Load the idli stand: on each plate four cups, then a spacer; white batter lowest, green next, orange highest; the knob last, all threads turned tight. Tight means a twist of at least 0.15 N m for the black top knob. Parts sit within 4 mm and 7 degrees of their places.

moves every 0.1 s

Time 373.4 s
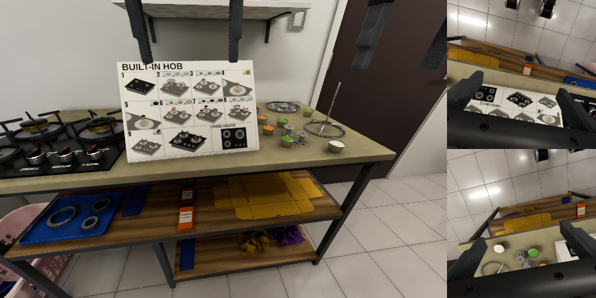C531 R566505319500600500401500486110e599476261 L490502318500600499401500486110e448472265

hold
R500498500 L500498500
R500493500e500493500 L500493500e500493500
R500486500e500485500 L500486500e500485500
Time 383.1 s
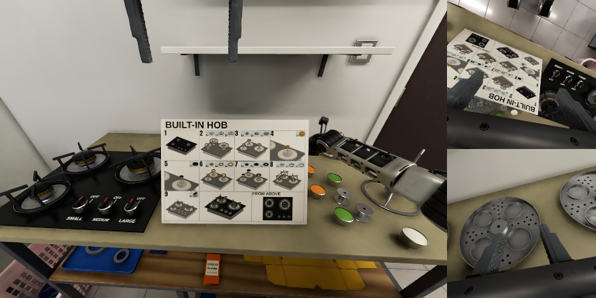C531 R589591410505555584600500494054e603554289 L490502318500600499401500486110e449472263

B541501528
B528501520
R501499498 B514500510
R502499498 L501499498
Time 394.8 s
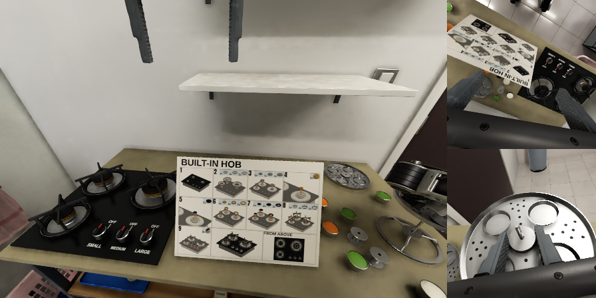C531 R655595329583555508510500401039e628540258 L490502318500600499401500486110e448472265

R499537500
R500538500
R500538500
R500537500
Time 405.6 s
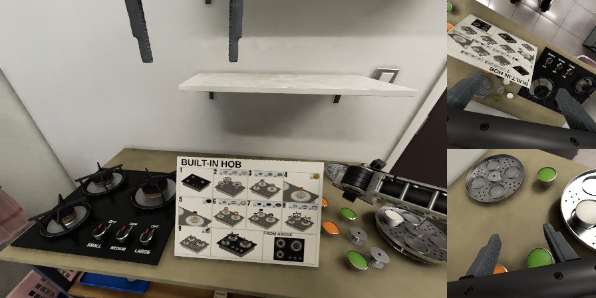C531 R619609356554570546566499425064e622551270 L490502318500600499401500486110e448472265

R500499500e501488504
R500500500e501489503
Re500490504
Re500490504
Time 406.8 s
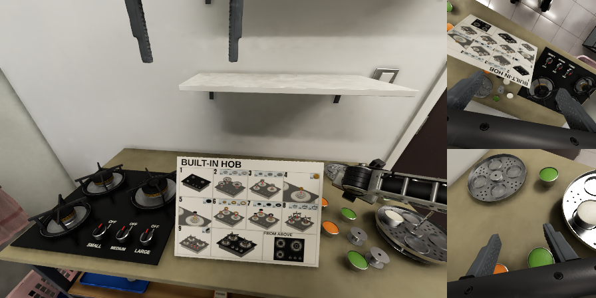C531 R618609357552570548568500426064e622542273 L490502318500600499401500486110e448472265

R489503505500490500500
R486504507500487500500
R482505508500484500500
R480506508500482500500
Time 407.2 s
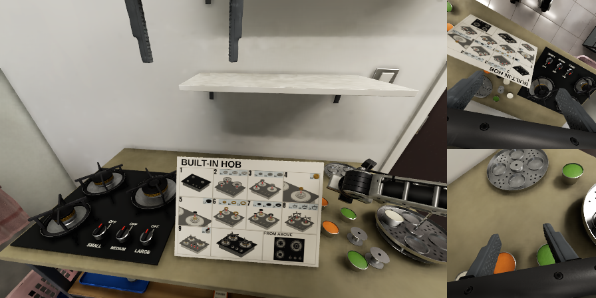C531 R611611360542570558581500442064e622542272 L490502318500600499401500486110e448472265

R479507509501481500500
R479507509501481500500
R479506509500481500500
R479506508500482500500
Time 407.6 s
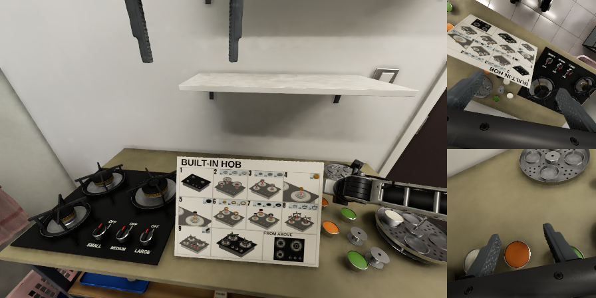C531 R602614364524570567594500467064e622543272 L490502318500600499401500486110e448472265

R479507508500482500500
R479507507500481500500
R479506507500481500500
R479506506500482501500
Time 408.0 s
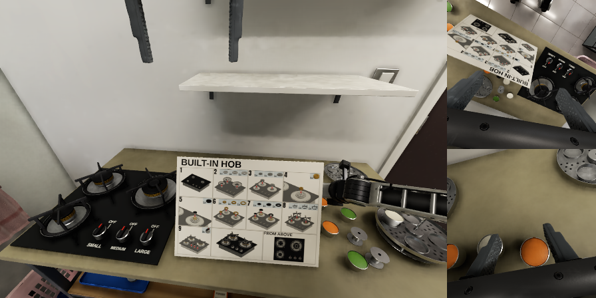C531 R593617367505570571600499493064e622544272 L490502318500600500401500486110e448472265

R478505505500482501500
R478504503500482500500
R478503502500481500500
R479502502500482500500
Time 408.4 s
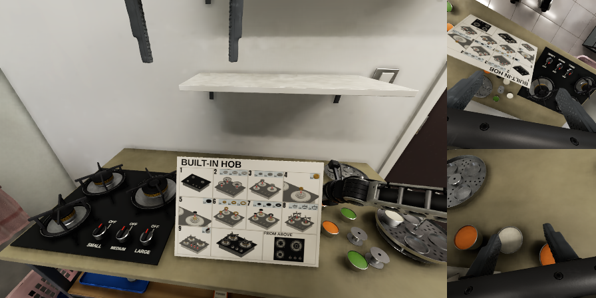C531 R584618368485570570598500521064e621543274 L490502318500600500401500486110e448472265

R482500503499484500500
R484499503499486500500
R488498502500489500500e494487512
R493499501500493500500
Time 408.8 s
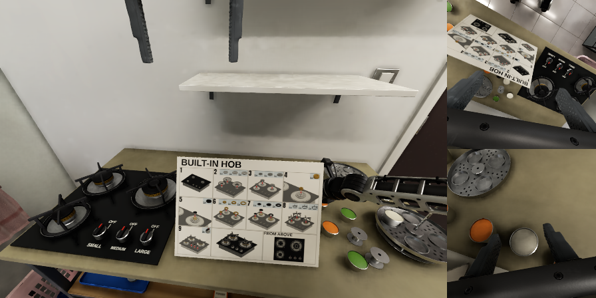C531 R578618369473570565592500538064e619539279 L490502318500600499401500486110e448472265

R497499501500496500500
hold
hold
hold
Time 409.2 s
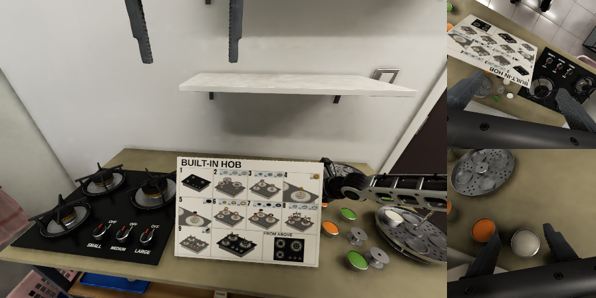C531 R577618369471571565591500540064e618537280 L490502318500600499401500486110e448472265

R500506500
R500512500
R500516500
R500516500
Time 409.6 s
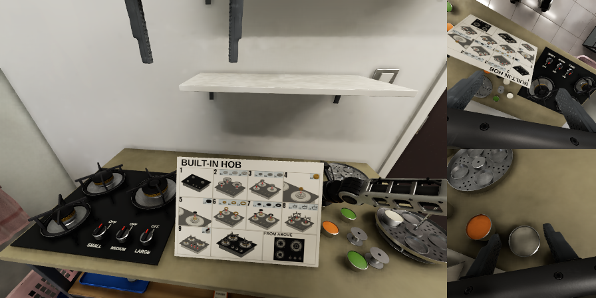C531 R577623369471571565591500540064e617540281 L490502318500600499401500486110e448472265

R500515500
R500512500
hold
R500502501
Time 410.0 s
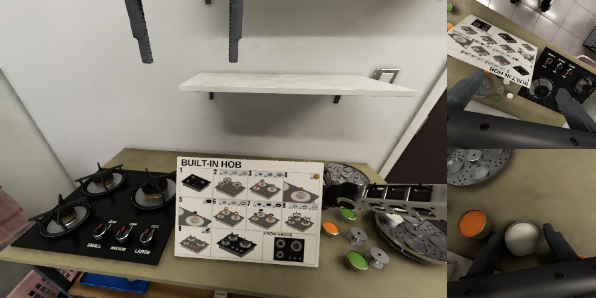C531 R577627369471570565591500540064e616543282 L490502318500600499401500486110e448472265

hold
hold
R501500499500500500460
R500500499500500500460
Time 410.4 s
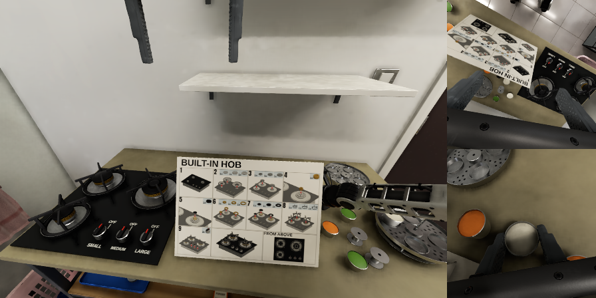C531 R577627369471570565591500540046e616543282 L490502318500600499401500486110e448472265

R500500500500500500460
R500500500500500500490
R500498500500500500490
R500492500500500500490
R501485499500501500500
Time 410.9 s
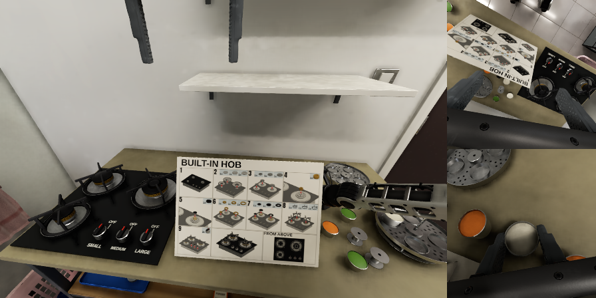C531 R577626369471571565591500540046e616542282 L490502318500600499401500486110e448472265

R503482495500503500500
R507481489500506500500
R516480483500510500500
R524480479500512500500
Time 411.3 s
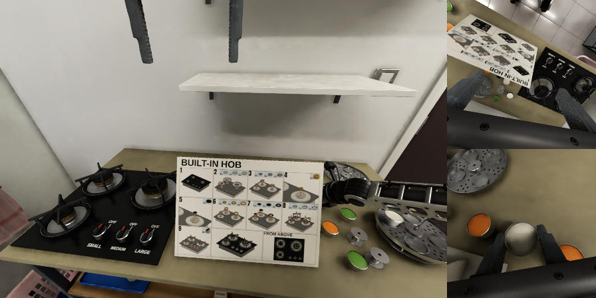C531 R581618365477571567595500532046e621541274 L490502318500600499401500486110e448472265

R534482474500514500500
R541486470500516500500
R545491467500516500500
R545494466500516500500
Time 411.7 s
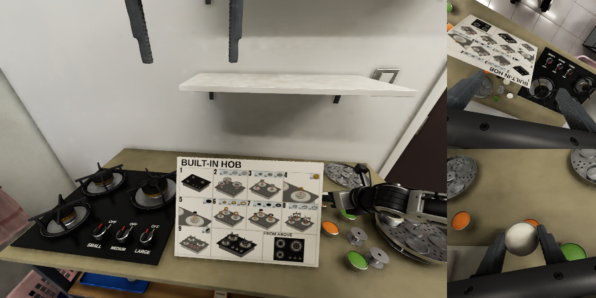C531 R597612353493571570599500510046e628537258 L490502318500600499401500486110e448472265

R545496465500516500500
R546497465500516500500
R547497466500516500500
R548498467500515500500e502492466
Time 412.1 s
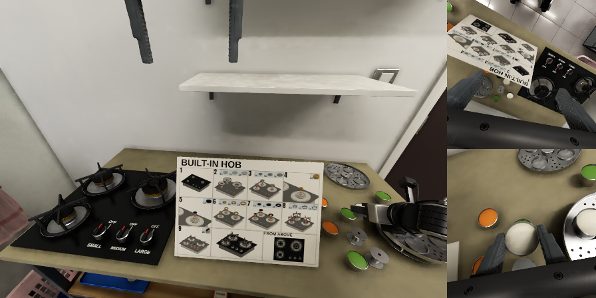C531 R617610338510570570599500486046e631532242 L490502318500600499401500486110e448472265

R548498468500514500500e500493466
R548497469500514500500
R550498470499514500500
R551500474500514500500
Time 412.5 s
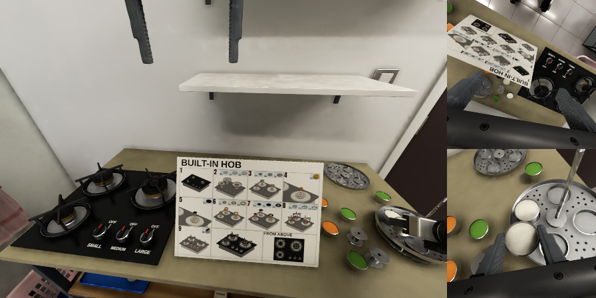C531 R638609324524571566594500466046e630529229 L490502318500600499401500486110e448472265

R551503484500513500500
R549507493500512499500e501504505
R542509500500510499500e502508512
R534509503500508500500e502507514
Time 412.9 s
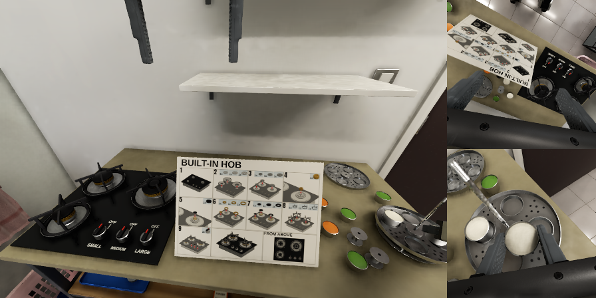C531 R658612320535570562587500450046e630529230 L490502318500600500401500486110e448472265

R525506503500506500500
R516504503500504500500
R508502501
R503501500500501500500
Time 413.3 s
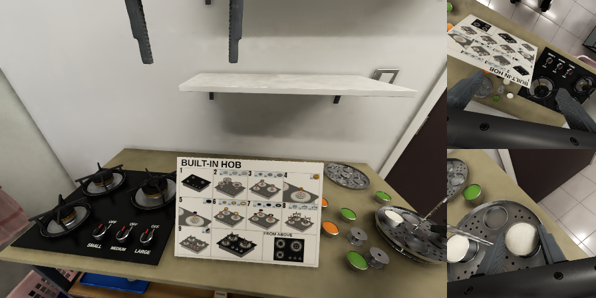C531 R666614321539571559583500445046e631530234 L490502318500600500401500486110e448472265

hold
hold
hold
hold
R499504500
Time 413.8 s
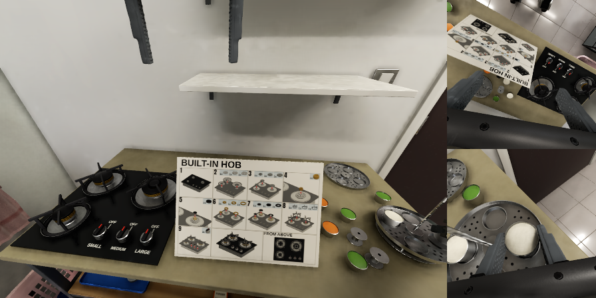C531 R666614321539571559583500444046e631530234 L490502318500600499401500486110e448472265

R499508500
R499509501
R500508500
R500505500
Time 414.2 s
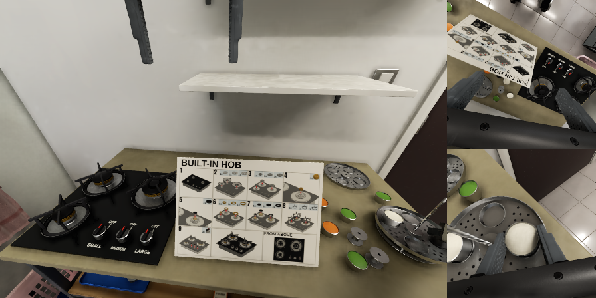C531 R666618321539571559583500445046e631532236 L490502318500600499401500486110e448472265

R500502500500500500511
hold
hold
hold
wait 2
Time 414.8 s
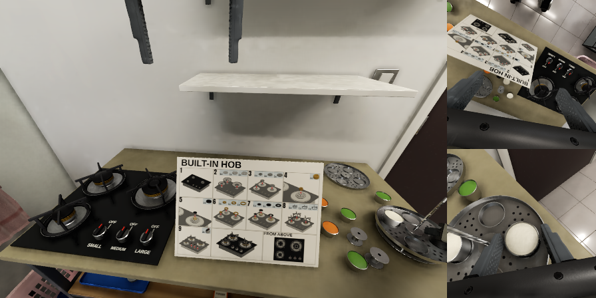C531 R666618321539571559583500445057e631532236 L490502318500600499401500486110e448472265

R500491499
R498482498
R493476493500498500500
R486474489500497500500
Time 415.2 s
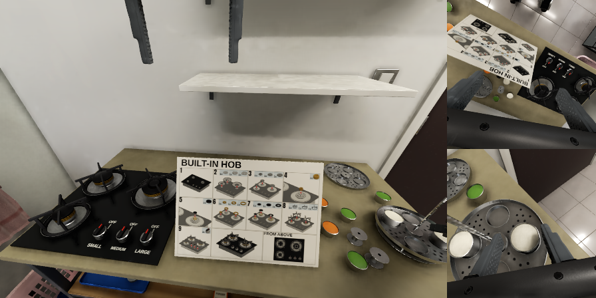C531 R664611319538571559584500446057e631529232 L490502318500600499401500486110e448472265

R477468491500495500500e495483474
R469462498500493500500e494482477
R464460506500493500500
R463460512500493500500
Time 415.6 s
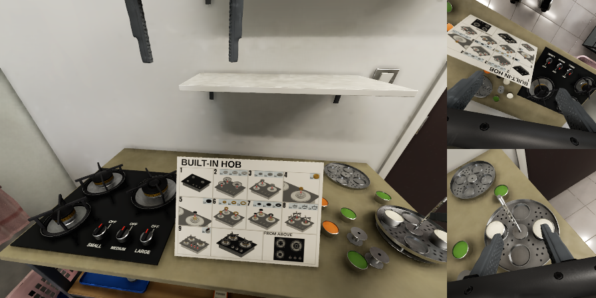C531 R650594319533571563589500454057e628521222 L490502318500600499401500486110e448472265

R462462517500493500500
R463462519500494500500e499494501
R463463520500494500500e501500503
R463463521500493500500
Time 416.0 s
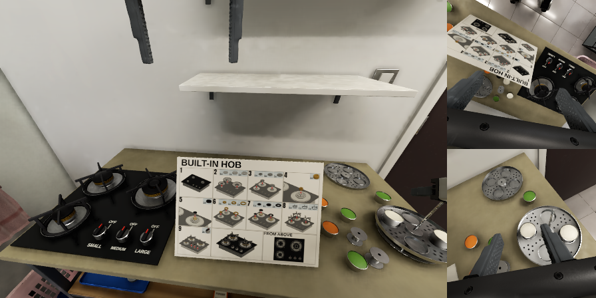C531 R635578327527571565593499462057e628518222 L490502318500600499401500486110e448472265

R462463521500493500500
R462463521500493500500
R463462520501494500500
R463462520501494501500
